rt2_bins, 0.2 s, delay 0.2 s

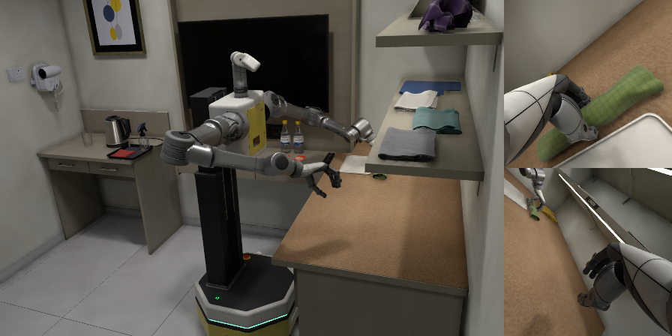R 539 -370 210, 50 15 -85, 55 70 45, 40, tips 14 22 134, 25 78 135, 6 79 136, -11 79 131. L 646 388 18, 3 0 -100, -100 0 -3, 37, tips 13 -19 135, 25 -73 136, 7 -73 136, -12 -72 132. Base. Camera 872 -1828 887, -37 86 -36, 93 37 -7

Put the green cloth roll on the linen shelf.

0 128 128 128 128 128 128 158 128 128 128 128 128 128 128 128 128 128 128 128 128 128 131 128 128 128 200 128 128 128 128 128 128 128 128 128 128 128 128 128 128 128
